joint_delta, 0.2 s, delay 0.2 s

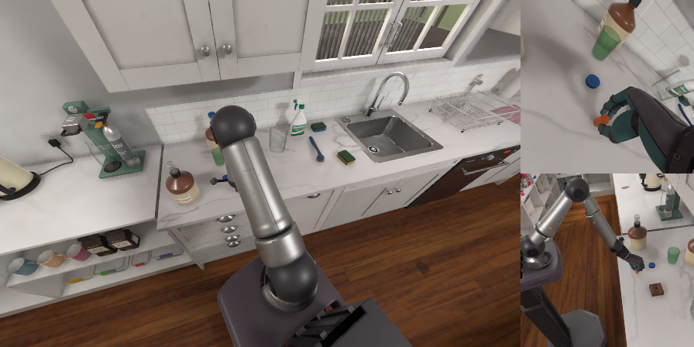R joints 3 53 -5 107 29 -17 -11, 568 -79 42, 0 0 -100, 91 -41 0, 14, tips 16 32 124, 24 62 126, 6 59 125, -10 42 56, -22 41 52. Torso joints 862. Base. Camera 10 114 834, 56 -33 -76, -51 -86 0

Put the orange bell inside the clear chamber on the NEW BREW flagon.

R323386324513602651477486t500508498i499496499m500496499r499500500l500500500 B500500500
